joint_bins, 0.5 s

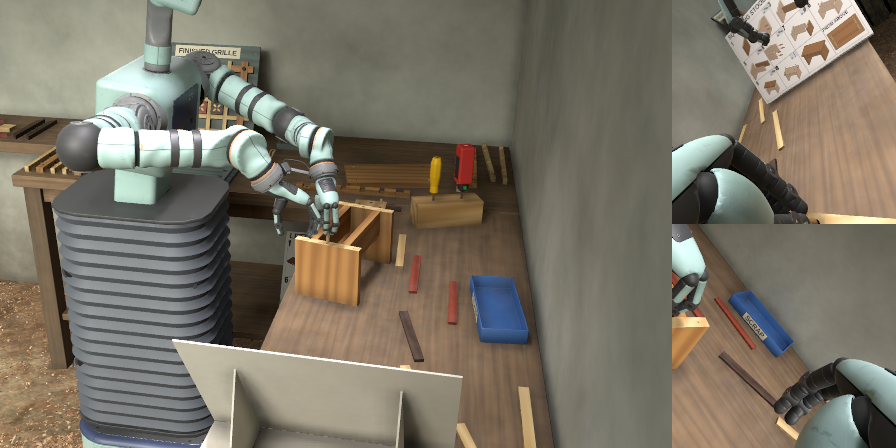R joints 15 102 -7 113 104 -58 37, 465 -407 250, 1 1 -100, 99 17 1, 44, tips 13 11 104, 17 67 106, 4 68 105. L joints 80 -1 -52 64 71 -72 32, 500 -229 174, 3 -7 -100, -50 86 -7, 0, tips 13 -32 104, 17 -41 105, 4 -46 105. Torso joints 240. Base. Camera 745 -1772 893, -13 90 -41, 99 15 2

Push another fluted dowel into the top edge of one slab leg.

128 128 128 128 128 128 128 141 128 128 128 128 128 128 128 128 128 127 127 128 127 127 130 127 0 128 128 128 128 128 128 128 129 128 128 128 128 128
